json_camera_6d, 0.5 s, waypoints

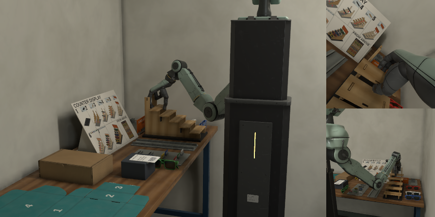R -28 -11 2376, 2 97 23, -94 -6 32, 51, tips 19 20 149, 31 90 150, 9 90 150, -13 51 67. Base. Camera 656, -1 -98 -21
{"arm": {"position": [-0.028, -0.011, 2.376], "rotation": [-0.327, 0.228, -0.917, -0.945, -0.058, 0.322], "gripper": 0.051, "thumb": [0.019, 0.020, 0.149], "index": [0.031, 0.090, 0.150], "middle": [0.009, 0.090, 0.150], "ring": [-0.013, 0.051, 0.067]}, "base": [0.000, 0.000, 0.000]}

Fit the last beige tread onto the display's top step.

{"arm": {"position": [-0.029, -0.011, 2.375], "rotation": [-0.328, 0.228, -0.917, -0.945, -0.059, 0.323], "gripper": 0.059, "thumb": [0.019, 0.018, 0.149], "index": [0.031, 0.094, 0.150], "middle": [0.008, 0.094, 0.150], "ring": [-0.013, 0.049, 0.077]}, "base": [0.000, 0.000, 0.000]}
